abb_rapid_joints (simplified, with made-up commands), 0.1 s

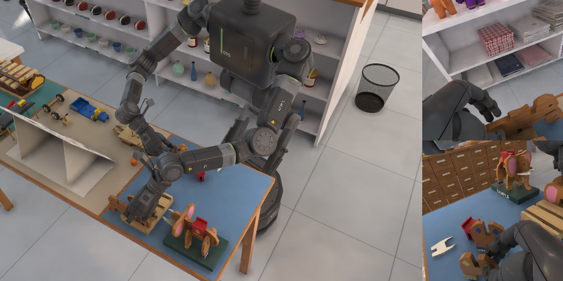R joints 47 29 -56 83 100 -64 -7, 416 -9 71, -57 41 -71, 60 80 -2, 4, tips 14 36 124, 25 54 126, 6 56 125, -11 43 56, -22 42 51. L joints 61 15 -49 56 37 -56 50, 696 103 96, 8 -37 -93, -98 -21 0, 18, tips 15 -31 125, 23 -63 125, 6 -63 126, -10 -40 66, -21 -39 59. Torso joints 337. Base. Camera 994 720 1149, -49 -45 -74, -67 74 0
T_ROB_R: MoveAbsJ [46.7,29.0,-56.1,82.9,99.8,-64.0,-6.6], v10, fine, tool0;
T_ROB_R: g_MoveTo 3.9;
T_ROB_R: Set_thumb [14.3,36.4,124.3];
T_ROB_R: Set_index [24.8,54.4,125.7];
T_ROB_R: Set_middle [6.2,56.3,125.0];
T_ROB_R: Set_ring [-10.5,43.3,55.5];
T_ROB_R: Set_little [-21.9,41.7,50.8];
T_ROB_L: MoveAbsJ [60.7,14.6,-48.5,55.6,36.6,-55.8,49.9], v10, fine, tool0;
T_ROB_L: g_MoveTo 17.6;
T_ROB_L: Set_thumb [15.2,-30.5,124.6];
T_ROB_L: Set_index [23.3,-63.2,125.5];
T_ROB_L: Set_middle [6.2,-63.2,125.6];
T_ROB_L: Set_ring [-9.9,-40.0,65.8];
T_ROB_L: Set_little [-21.5,-38.9,59.5];
Set_torso [337.3];
Set_base [0.0,0.0,0.0];

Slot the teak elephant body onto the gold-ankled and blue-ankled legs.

T_ROB_R: MoveAbsJ [46.6,29.0,-56.1,83.0,99.6,-63.7,-6.5], v20, fine, tool0;
T_ROB_R: g_MoveTo 4.3;
T_ROB_R: Set_thumb [14.3,35.3,124.3];
T_ROB_R: Set_index [24.8,55.2,125.6];
T_ROB_R: Set_middle [6.8,56.8,125.0];
T_ROB_R: Set_ring [-10.8,43.7,55.3];
T_ROB_R: Set_little [-21.1,40.9,51.5];
T_ROB_L: MoveAbsJ [60.3,13.7,-48.7,54.3,36.0,-54.5,50.0], v80, fine, tool0;
T_ROB_L: g_MoveTo 7.9;
T_ROB_L: Set_thumb [15.2,-36.1,124.6];
T_ROB_L: Set_index [23.3,-58.3,125.4];
T_ROB_L: Set_middle [6.2,-57.1,125.6];
T_ROB_L: Set_ring [-10.0,-40.2,65.5];
T_ROB_L: Set_little [-21.1,-39.1,59.1];
